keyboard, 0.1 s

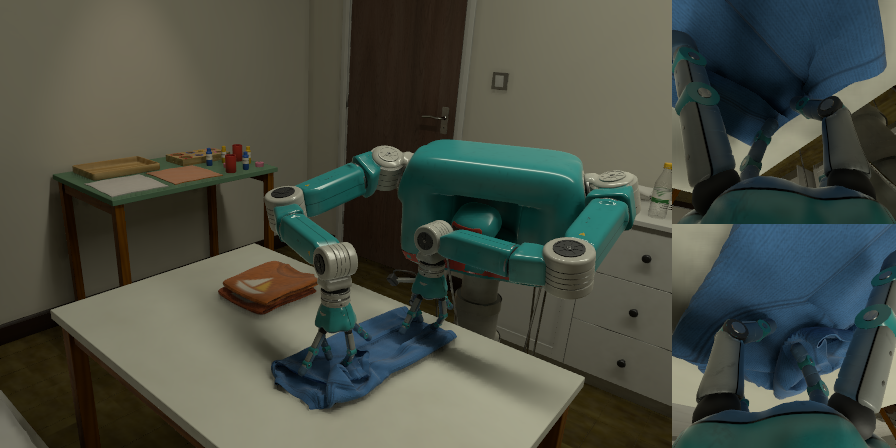R 20 629 956, 4 100 -6, 69 -7 -72, 27, tips 0 -20 124, 96 0 108, 0 20 123, -92 0 112. L 236 633 1128, 1 100 0, -69 1 73, 23, tips 0 18 123, 92 0 112, 0 -18 123, -92 0 112. Base. Camera 655, 1 33 94, 100 -3 0

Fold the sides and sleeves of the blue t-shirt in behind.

R> a2 w1 x1 L> a1 f1 w2 ring 1 0 1
